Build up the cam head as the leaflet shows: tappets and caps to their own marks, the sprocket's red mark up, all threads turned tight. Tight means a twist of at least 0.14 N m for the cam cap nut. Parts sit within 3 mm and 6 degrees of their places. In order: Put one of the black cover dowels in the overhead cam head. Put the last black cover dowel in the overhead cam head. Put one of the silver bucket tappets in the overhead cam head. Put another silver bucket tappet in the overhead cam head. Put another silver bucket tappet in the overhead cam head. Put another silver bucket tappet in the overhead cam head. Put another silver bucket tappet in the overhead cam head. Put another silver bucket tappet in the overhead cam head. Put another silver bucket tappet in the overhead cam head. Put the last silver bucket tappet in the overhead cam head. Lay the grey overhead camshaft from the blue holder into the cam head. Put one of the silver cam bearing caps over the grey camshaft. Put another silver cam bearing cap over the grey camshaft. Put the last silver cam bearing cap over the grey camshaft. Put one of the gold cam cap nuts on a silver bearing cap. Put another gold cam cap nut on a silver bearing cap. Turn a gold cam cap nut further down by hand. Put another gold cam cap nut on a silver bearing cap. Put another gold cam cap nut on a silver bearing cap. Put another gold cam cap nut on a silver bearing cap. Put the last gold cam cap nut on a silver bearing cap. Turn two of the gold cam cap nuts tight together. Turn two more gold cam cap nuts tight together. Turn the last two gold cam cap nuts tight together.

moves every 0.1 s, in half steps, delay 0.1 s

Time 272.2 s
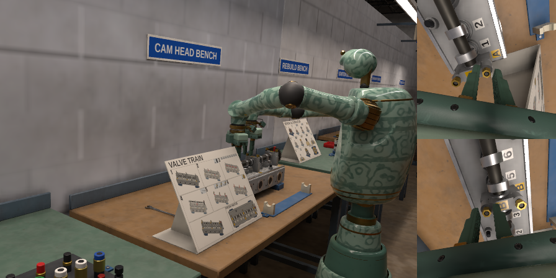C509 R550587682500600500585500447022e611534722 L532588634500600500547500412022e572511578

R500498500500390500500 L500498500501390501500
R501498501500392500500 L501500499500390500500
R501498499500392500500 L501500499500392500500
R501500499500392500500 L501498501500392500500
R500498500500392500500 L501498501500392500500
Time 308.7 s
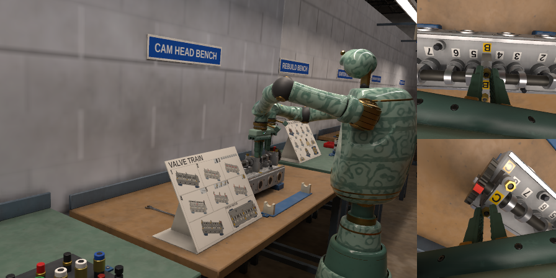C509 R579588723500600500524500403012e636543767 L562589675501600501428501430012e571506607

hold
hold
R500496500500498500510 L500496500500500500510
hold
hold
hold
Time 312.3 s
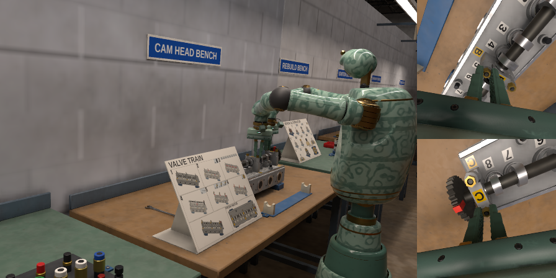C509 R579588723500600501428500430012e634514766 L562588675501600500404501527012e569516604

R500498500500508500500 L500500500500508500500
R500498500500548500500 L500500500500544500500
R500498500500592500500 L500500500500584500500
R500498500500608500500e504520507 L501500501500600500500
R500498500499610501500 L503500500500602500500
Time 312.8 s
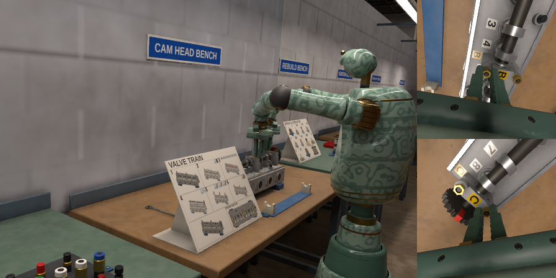C509 R579588723500600501404500471012e634515767 L562588675501600500424500565012e569515604

R500498500499612501500 L503500500501604501500
R500498500500612500500 L503500500501604501500
R500498500500612500500 L501500499500604500500
R500498500500612500500 L501500499500604500500
R500498500500614500500 L503500500500604500500
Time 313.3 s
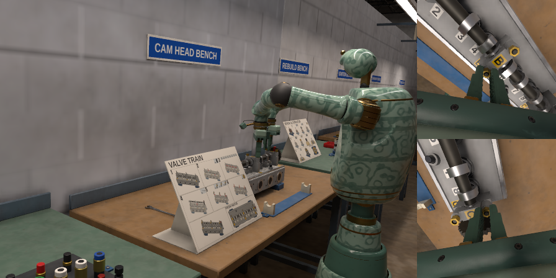C509 R579588723500600500429500570012e634520768 L562588675501600501513499599012e569512605

R500498500501612501500 L503500500499602501500
R500498500501612501500 L501498499500602500500
R500498500500612500500 L501498499500604500500
R500498500500612500500 L501498499500604500500
R500498500501612501500 L501498499500604500500
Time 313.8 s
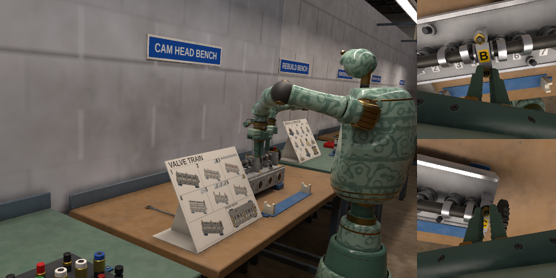C509 R579588723500600500528500596012e635526768 L562588675500600501590499543012e570510606

R500498500501612501500 L501498499500604500500
R500498500500612500500 L501498499500602500500
R500498500499612501500 L501498499500604500500
R500498500500610503500 L501498499499602501500
R500498500500612500500 L501498499499602501500
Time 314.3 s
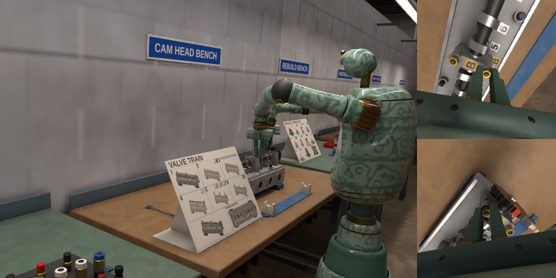C509 R579588723500600500598500520012e635532769 L562588675501600501585500448012e570508606

R500498500500608500500 L501498499500600500500
R500498500500588500500 L501498499500582500500
R500498500500562500500 L500498500500558500500
R500498500500534500500 L500498500500532500500
hold
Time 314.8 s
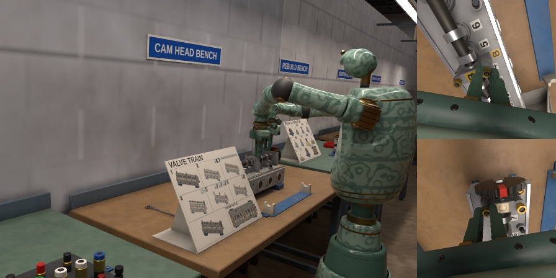C509 R579588723500600500583500444013e635537768 L562588675501600501528501404012e571507607

hold
R500498500501500501510 L503498500500500500510
R500498500501500501509 L503498500500500500509
hold
hold
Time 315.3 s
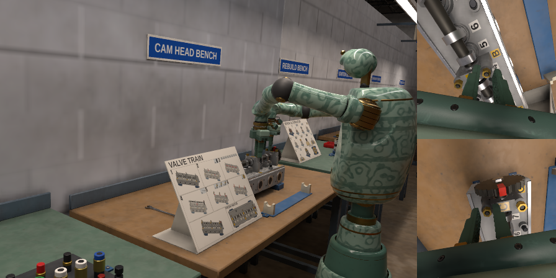C509 R579588723500600501582500442022e635537768 L562588675501600501527501404021e571507607

R501496499 L499496499
R503476497 L497474497
R503456497500494500500 L492454491500494500500
R504458496500458500500 L477454478500464500500
R506472495500418500500 L462466467500432500500
R507484493500400500500 L462480467499410499500
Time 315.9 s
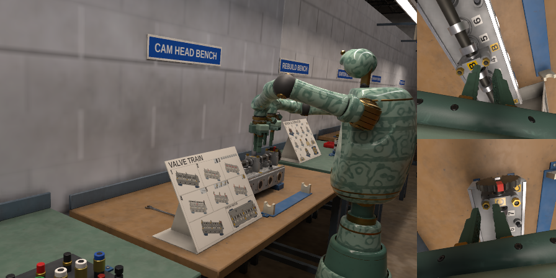C509 R579581723500600501589501454022e635532769 L559581673500600501538501407021e571503604

R507490496500394500500 L467490470500396500500
R507492496500392500500 L473494476500392500500e501498483
R507492496501392499500 L474496478500392500500e501498489
R507494496501392499500 L475498479500394500500e501500486
R507494493500392500500 L475498479500394500500
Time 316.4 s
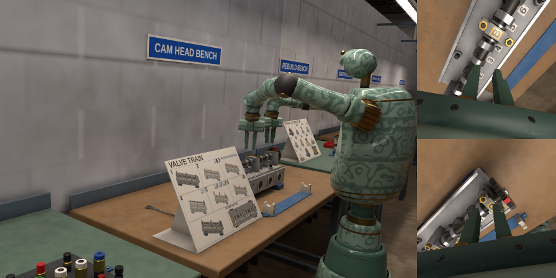C509 R581578721500600500586500551022e635524769 L550578665501600501598499479021e571503598

R507496493500392500500 L474498478500392500500
R509496495500392500500 L476498476500392500500
R509496495500394500500 L477500478500394500500
R509498495500394500500 L475500479499394501500
R509500495500392500500 L475500479497394500500
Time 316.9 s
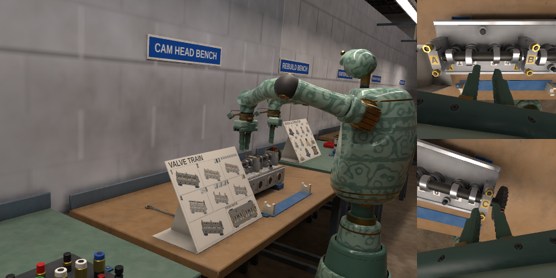C509 R583577720500600500500500600022e636518769 L543578659501600501569499573021e571504594

R509500495500392500500 L475500479500392500500
R507498493499392499500 L474500478500392500500
R507498493500394500500 L476500476500394500500
R509500495500394500500 L477500478500394500500
R509500495500392500500 L475498479500394500500
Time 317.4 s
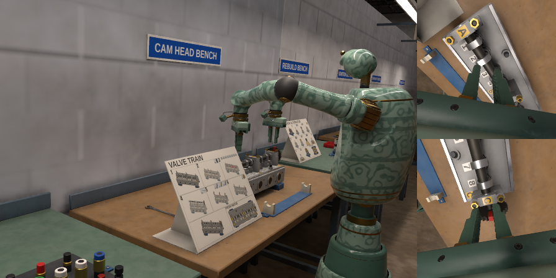C509 R585577718500600500414500551022e636513769 L535578653501600501473500596021e571506591

R507500496500392500500 L474500478500392500500e500500497
R507500496500394500500 L473502476500392500500
R509502495501394499500 L469502472500394500500
R509502495501392499500 L465506470499402499500
R507502493500392500500 L470518473499434499500
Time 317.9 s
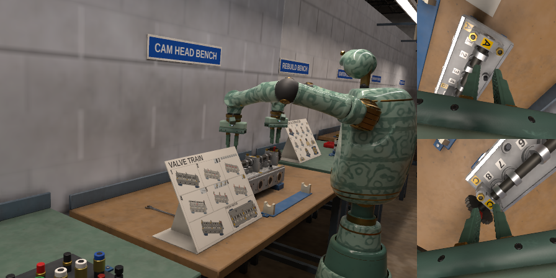C509 R587578717500600500412500452022e637509768 L527579647500600501403500526021e571508590

R507502496500392500500 L477526481499466501500
R509504495500394500500 L488518490
R510506493500396500500 L497506497500498500500
R509514495500414500500 L501498499
R507522496500440500500
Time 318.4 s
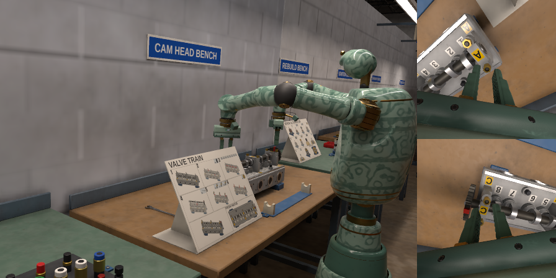C509 R589579716499600500496500400022e637507767 L522583642501600500400501492021e570511590

R506516497501468499500
hold
R501498499500500500500
hold
R501500499 L501500501
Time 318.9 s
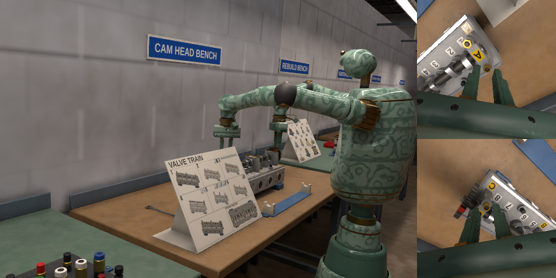C509 R590582715500600501524501403022e636507767 L522583642501600500400501492021e570511590

R500506500 L500506500501500501500
R500514500 L497512500
R501520499 L499520499
R501524499 L500524500499500501500
R500516500 L501516501
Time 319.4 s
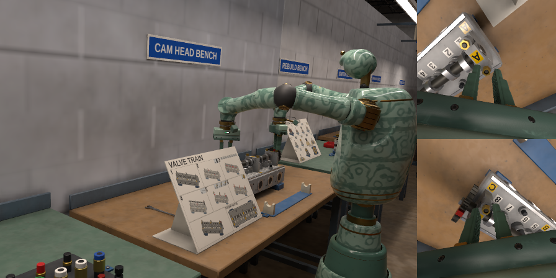C509 R590586715500600501524501403022e635509767 L521587642500600501400500492021e569513590

hold
L501500499
R503498500500500500478 L501498499500500500478
hold
hold
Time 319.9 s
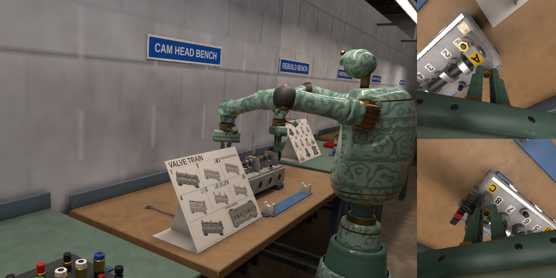C509 R590587715500600500524500403012e635510767 L521588642500600500400500492012e569514590

hold
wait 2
R501498499500548500500 L500498500500540500500
R501498499500596500500 L500498500500580500500
R501498499499612501500 L500498500500592500500
R501498499499614501500 L501498499500596500500
